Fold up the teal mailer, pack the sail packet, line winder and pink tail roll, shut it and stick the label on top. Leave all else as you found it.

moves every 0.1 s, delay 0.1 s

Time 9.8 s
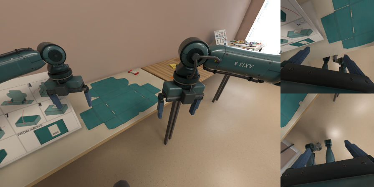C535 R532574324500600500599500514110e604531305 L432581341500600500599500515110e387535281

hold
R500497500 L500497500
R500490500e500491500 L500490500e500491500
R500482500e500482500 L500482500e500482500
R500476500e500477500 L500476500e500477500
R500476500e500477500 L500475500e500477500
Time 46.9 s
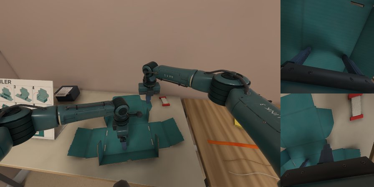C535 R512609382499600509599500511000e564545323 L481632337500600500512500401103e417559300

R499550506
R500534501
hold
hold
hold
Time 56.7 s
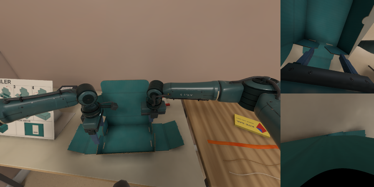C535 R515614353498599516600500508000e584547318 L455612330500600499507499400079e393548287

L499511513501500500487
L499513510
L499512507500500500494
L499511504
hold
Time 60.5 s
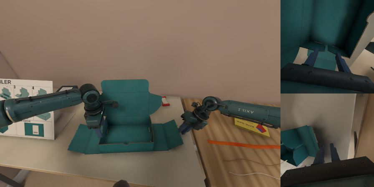C535 R553627343454589498589546504024e620553288 L454615336500600500507500400057e395550289

R483486499499500507517
R479488500499500509500
R475491499501500509516
R472493500504500508500
R469494500506499507511
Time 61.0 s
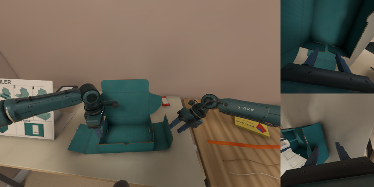C535 R542620343442581499581558504057e620553288 L454615336500600500507500400057e395550289

R467495501508499506500
R466495502509499505494
R466494504509500504500
R467491505509500501487
R470486506510501496500e488491517 L499508499
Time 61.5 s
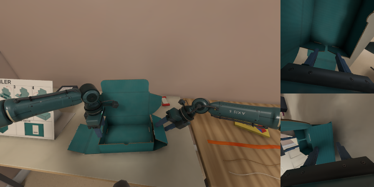C535 R525617344434575510575564514054e617555292 L454615336501600500507500400057e395550289

R472488505510502492488
R476493504510503491500
R481502503510503490497
R487508504511505487500
R492512504512507485500
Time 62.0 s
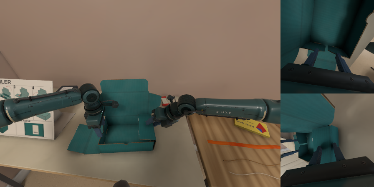C535 R512613345447580527585549522036e609552301 L454615337501600500507500400057e395550289

R496514505511508483500
R499518505510509481500
R501520503510511481497
R502520501508511482493
R502520499504510483496
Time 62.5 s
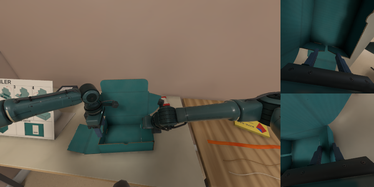C535 R511620347480584550598515513031e596555311 L454615337501600500507500400057e395550289

R502517499501508487490
R504512500
R506509500499501498484
R507507500
R506506500498500500500
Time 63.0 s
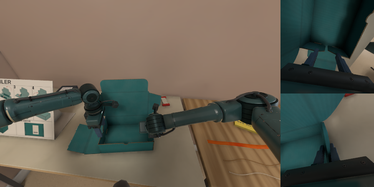C535 R513624347497584554600500504019e586558316 L454615337501600500507500400057e395550289

hold
hold
hold
hold
hold
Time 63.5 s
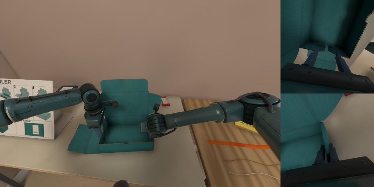C535 R513624347496584554600501505016e587558315 L454615337501600500507500400057e395550289

R505501500
R505498500499501499497
R505497501
R504500501
R504508502499500498497
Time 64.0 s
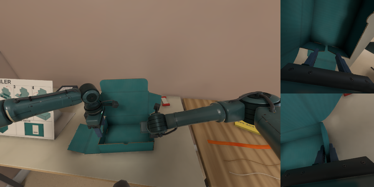C535 R514624346496585553600502504015e588557315 L454615337501600500507500400057e395550289

R504516502
R504518501
R504521501499501499497
R505520500499501499497
R505520500498500499497
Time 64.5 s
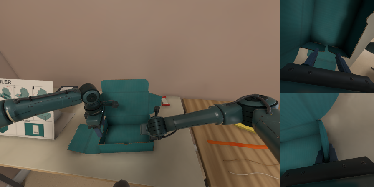C535 R514628347497584554600501504012e587560315 L454615337501600501507500400057e395550290

R505520500
R505519501499499500497
hold
hold
R502508501501499500503
R500499501
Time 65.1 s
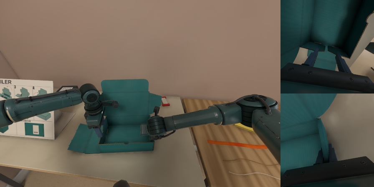C535 R514629347498585552600500504010e587560315 L454615337501600501507500400057e395550290

R500492501
R500488502501500500495
R501491502
R500496501501500500497
hold
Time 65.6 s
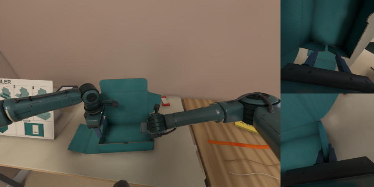C535 R514625346498585552600500504010e587558315 L454615337501600500507500400057e395550289

R500499501501500501497
hold
hold
R500504501
R501510501
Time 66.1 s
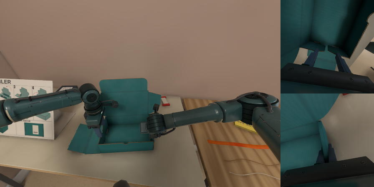C535 R514625346500585552600498504009e586558315 L454615336501600500507500400057e395550289

R501513501
R501513501500500501500
R502517501
R502520501
R503522500
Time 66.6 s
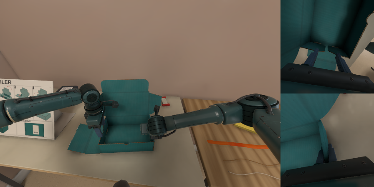C535 R514627347498584554600500504009e587559315 L454615337501600501507500400057e395550290

R503522500
hold
R503521500498500501505
hold
hold
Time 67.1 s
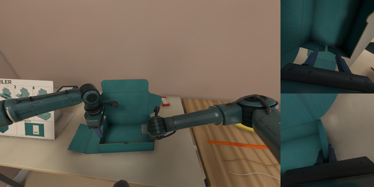C535 R514628347498584554600500504010e587560315 L454615337501600501507500400057e396550290

hold
R503518500499500500505
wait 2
R502510500500500500500 L497488498499497500484
R500504500 L492472497498492500477
R500502500 L482472497498480498500e484485488
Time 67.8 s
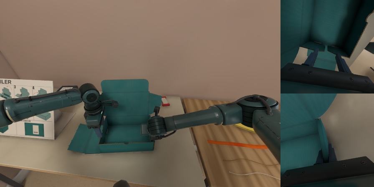C535 R515629346497585552600500504009e587560314 L454614336501600500509499400057e395550289

Re498498501 L472485495498468497481e479491482
L465496495497462496500e476498477
L465500495497461496493e478501477
L465502495497461496500e479501476
L465501496497461496495
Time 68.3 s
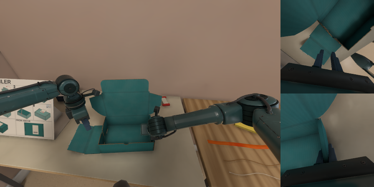C535 R514628346497585552600500505009e587559315 L440605334507600498560494420023e385546279

L465500496497461496500
L465501496497461496494
L465505496497461495500
L466512496497463494500
L473527497497472492500e490506479
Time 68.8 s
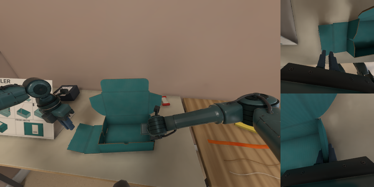C535 R514628346497585552600500505009e587559315 L421606332516599501597485480012e375546265

L480542499498482490500
L488551500499491489500
L493550500500497489503
L498532500
L500511500501500498495
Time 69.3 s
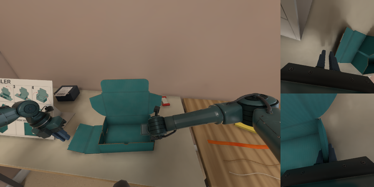C535 R514628346498585552600500504009e587559315 L412625331531595504594469511013e373555259

L500501500
hold
hold
hold
L508500501500500495503
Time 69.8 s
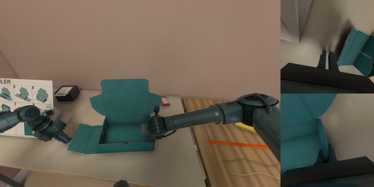C535 R514628346498585552600500504009e587559315 L411630331535594505593465511009e373556258

L515498501501501491511
L516494500501501491500
L513488500501500492514
L513485500501500492500
L516485500501500492516
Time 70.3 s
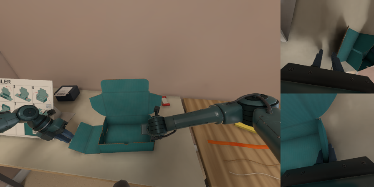C535 R514628346498585552600500505009e587559315 L418626331547588506587453510032e373557258

L519487501501500492500
L523490501501500492517
L527492501503501492500
L530493502506501493512
L532495504509501495500e501501501
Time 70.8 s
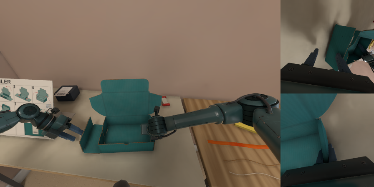C535 R514628346497585552600500505009e587559314 L429620331559580509580440507061e372558257

L532495507510502496493
L533494511510502497500
L533493513509502498486
L532488513509501503500
L529485512509500507489
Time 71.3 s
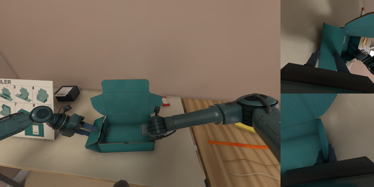C535 R515629346498585552600500504009e587559315 L446617336564574520577436494046e374560260

L525489512509500509500
L521497511509499510496
L516504510510498513500e508492517
L510509508511496515500
L505513507510494517500
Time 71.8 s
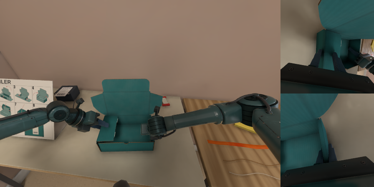C535 R515629346499586552600500503009e587559315 L457614341547581534588454486036e378556269

L501518505509491519497
L499520503508490520500
L500521501507489519496
L498520499505489518500
L498519498501491515490
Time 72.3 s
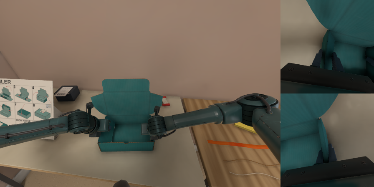C535 R515629346499586552600500503009e587559315 L458620343515584552599485495031e385558278

L497514498499494509500
L497512498498497503490
L495512498
L494511498498500500500
L494510498498500500495
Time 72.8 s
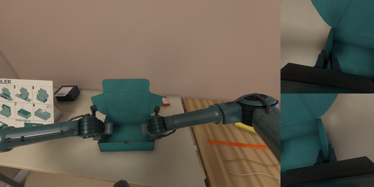C535 R515629346499586552600500503009e587559315 L456624343499584555600499504018e390561282

hold
hold
hold
hold
hold
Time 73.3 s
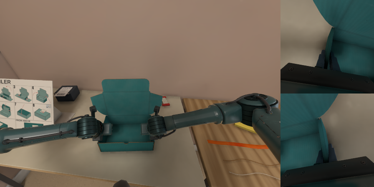C535 R515629346499586552600500503009e587559315 L456625343500584555600498503015e389561281

hold
L496502499
L497499499498499501495
hold
L498500500
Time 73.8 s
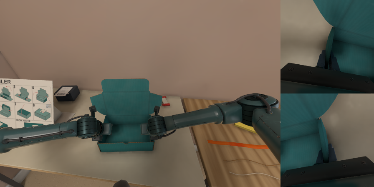C535 R515629346498586552600500504009e587559315 L455624342499585553600499504013e389561281

L498507500500500501496
L497514500500500501496
L498517500500500500504
L497521500
L498520499498500500504e502505500
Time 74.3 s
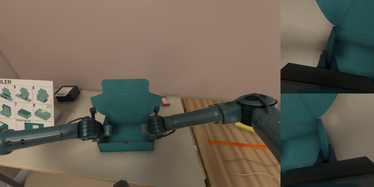C535 R514629347498586552600500503009e586559315 L455627343498584555600500504010e389562281

L497519498e502505500
L497522498e502508499
L496524498e501509498
hold
hold
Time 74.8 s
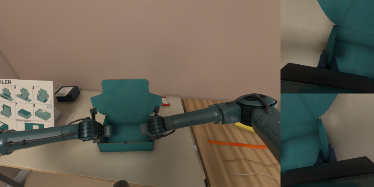C535 R514629347498586552600500503009e586559315 L455628343498584554600500503009e389563282

hold
hold
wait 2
L496520499500499500506
hold
L495521499
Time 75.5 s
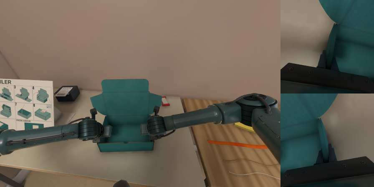C535 R514629347498586552600500503009e586559315 L455629343499585553600499503009e389563282

L495522499
hold
hold
hold
hold
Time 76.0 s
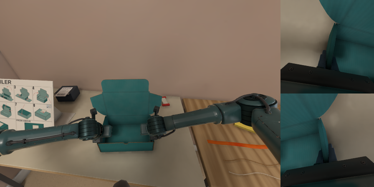C535 R514629347498586552600500503009e586559315 L455629343499585553600499503009e389563282

hold
L495520500501499501492
L495519500
hold
hold
L495520500
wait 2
R499497500501499500511 L497506500501499500511
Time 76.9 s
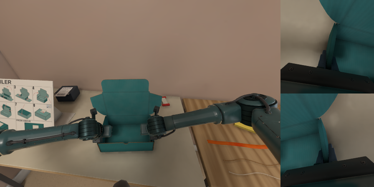C535 R514629347498586552600500503009e586559315 L455629343499585553600499503009e389563282

R498492500501499500525 L499495500501499500525
R498488500 L500489500
R499490499 L501488500
R500495500
hold
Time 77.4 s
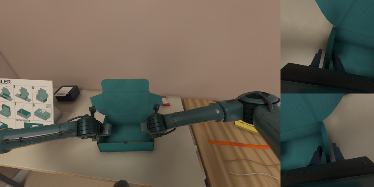C535 R514625346498585552600500504034e587557315 L455625342499585553600499504034e389561281

hold
L500500500
hold
hold
R500501499
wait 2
R500501500
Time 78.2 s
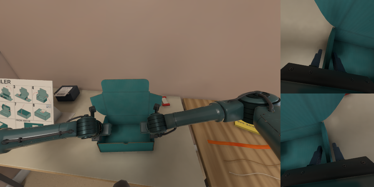C535 R514625346498585553600500504034e587557315 L455625342499585553600499504034e389561281

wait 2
L500501500500500500496
hold
L500501500500500500496
L500500500500500500496
hold
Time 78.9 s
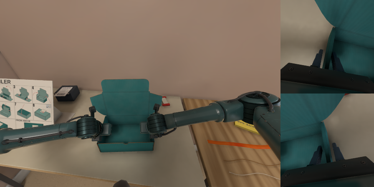C535 R514625346498585552600500504034e587557315 L455625342499585553600499504026e389561281

L500500500500500500496
hold
L500500500500500500496
hold
L500500500500500500496
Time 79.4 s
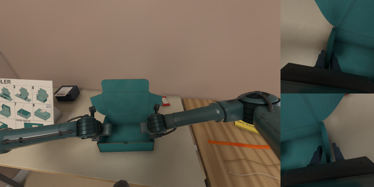C535 R514625346498585552600500504034e587557315 L455625342499585553600499504018e389561281

hold
L500500500500500500496
hold
L500501500500500500497
hold
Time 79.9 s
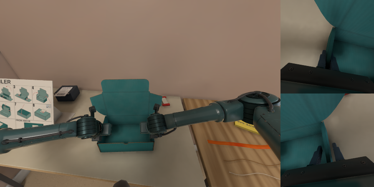C535 R514625346498585553600500504034e587557315 L455625342499585553600499504010e389561281

hold
L500504500
L500509500
L499514500
L499519500e503505501
L498522500
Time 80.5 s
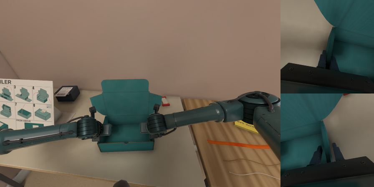C535 R514625346498585553600500504034e587557315 L455626343499584554600499504009e389562281

L498520499
L497519499
L497521499
R500501501 L497522499
hold
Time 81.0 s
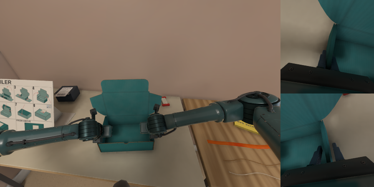C535 R514625346498585553600500504034e587558316 L455629343499585553600499504010e389563282

hold
hold
hold
L498507500500500501511
L499495500500500501525
L500489500502500500500
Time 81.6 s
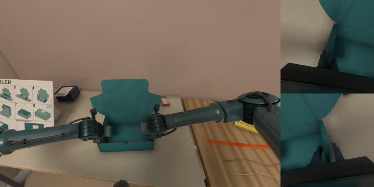C535 R514625346498585553600500504034e587558315 L455629342498585552600500504010e390563281

R500495498500500500512 L500485500502500499524
R502478493497500500500 L500476495499500500500
R504460486494500500521 L499465489496500500515e493479499
R508452479490500500500 L497459483494500499500e491473497
R515455476488501499510 L494460481492500499508
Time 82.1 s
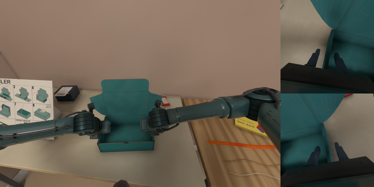C535 R515616343498587549600500504053e589552315 L454618339498587550600500504052e388557280

R529466479488508501500 L491462478489500500500
R542479484490516503504 L489467477487500500500
R552491492493523504500 L493480484491500500500
R555499498496527504505 L498494494
R556503500498529505500 L499500499499500500500
